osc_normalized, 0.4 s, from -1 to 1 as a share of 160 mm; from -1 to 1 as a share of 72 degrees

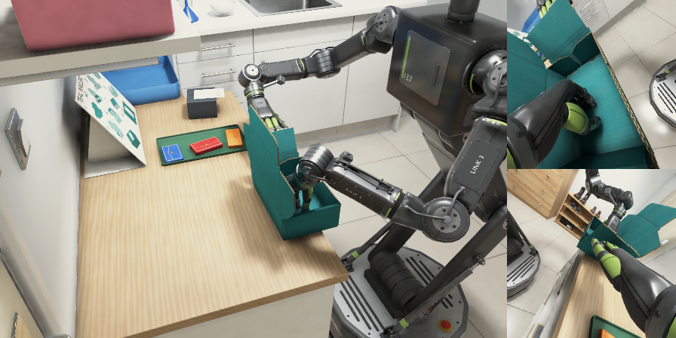R 409 -281 856, 0 26 -97, 2 97 26, 31, tips 55 104 74, 27 144 97, 4 155 99, -17 145 97, -39 121 88. L 431 26 819, -1 11 -99, -15 98 11, 21, tips 15 -28 124, 20 -62 125, 4 -66 125, -13 -66 121, -27 -69 109. Base. Camera 802 831 1589, -24 -78 -59, -95 31 -3

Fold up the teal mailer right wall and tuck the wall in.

[0.002, -0.015, -0.003, 0.000, 0.000, 0.000, 0.38, 0.000, 0.000, 0.000, 0.000, 0.000, 0.000, -0.002, -0.013, 0.017, 0.000, 0.000, 0.000, 0.000, 0.000, 0.000, 0.000, 0.000, 0.000, 0.000, 0.000, 0.000, 0.30, 0.000, 0.000, 0.000, 0.008, -0.027, -0.006, 0.000, 0.000, 0.000, 0.000, 0.000, 0.000, 0.000, 0.000, 0.000, 0.000, 0.000, 0.000]
